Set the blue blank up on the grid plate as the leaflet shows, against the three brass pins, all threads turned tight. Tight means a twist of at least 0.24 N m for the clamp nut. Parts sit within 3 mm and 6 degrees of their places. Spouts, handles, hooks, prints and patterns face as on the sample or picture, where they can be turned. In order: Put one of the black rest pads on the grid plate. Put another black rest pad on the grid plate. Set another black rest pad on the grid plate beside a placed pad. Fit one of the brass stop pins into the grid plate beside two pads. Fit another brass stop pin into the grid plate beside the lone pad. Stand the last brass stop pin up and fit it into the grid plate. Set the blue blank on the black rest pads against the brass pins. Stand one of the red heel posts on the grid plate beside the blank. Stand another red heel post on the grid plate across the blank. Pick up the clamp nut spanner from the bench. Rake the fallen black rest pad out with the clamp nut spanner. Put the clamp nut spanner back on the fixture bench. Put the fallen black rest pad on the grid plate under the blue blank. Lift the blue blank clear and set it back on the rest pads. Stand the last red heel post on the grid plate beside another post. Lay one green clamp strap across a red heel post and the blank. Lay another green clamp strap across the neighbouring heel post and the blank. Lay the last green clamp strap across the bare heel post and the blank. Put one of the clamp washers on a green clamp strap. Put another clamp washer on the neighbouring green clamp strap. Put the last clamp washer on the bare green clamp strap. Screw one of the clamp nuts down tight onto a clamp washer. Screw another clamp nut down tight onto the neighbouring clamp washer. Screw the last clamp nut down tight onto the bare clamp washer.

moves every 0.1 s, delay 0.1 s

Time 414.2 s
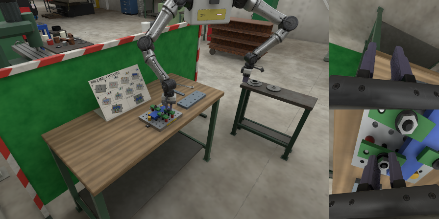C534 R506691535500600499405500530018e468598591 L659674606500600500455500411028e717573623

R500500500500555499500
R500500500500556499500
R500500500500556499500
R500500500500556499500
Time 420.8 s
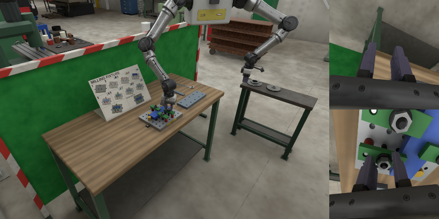C534 R506691535500600499401500512028e468598591 L659674606500600500455500411028e717573623

R500500500500493500500
hold
hold
hold
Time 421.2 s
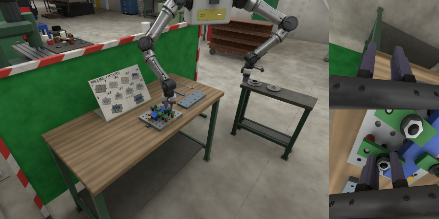C534 R506691535500600499400500500019e468598590 L659674606500600500455500411028e717573623

hold
hold
R500500500500514500500
R500500500500529500500
R500500500500543500500
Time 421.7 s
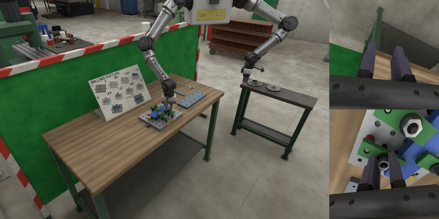C534 R506691535500600499401500515018e469599592 L659674606500600500455500411028e717573623

R500500500500552500500
R500500500500557499500
R500500500500559499500
R499500500500559499500
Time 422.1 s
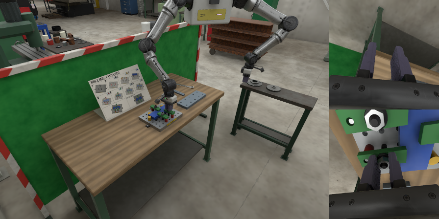C534 R506691535500600499440501580018e471603596 L659674606500600500455500411028e717573623

R499500500500558499500
R499500500500558499500
R499500500500558500500
R499500500500559500500
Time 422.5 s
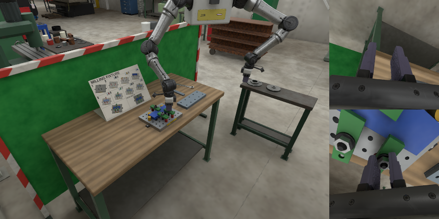C534 R506691535500600499523501597018e475608601 L659674606500600500455500411028e717573623

R499500500500559499500
R499500500500558499500
R500500501500558500500
R500500501500558500500
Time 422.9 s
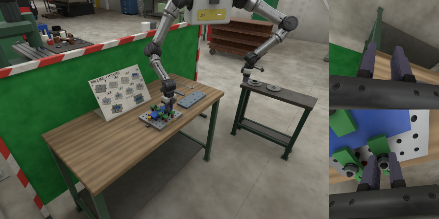C534 R506691534500600499590500545018e481614606 L659674606500600500455500411028e717573623

R500500501500558499500
R500500501500558499500
R500500501500559499500
R500500501500559499500
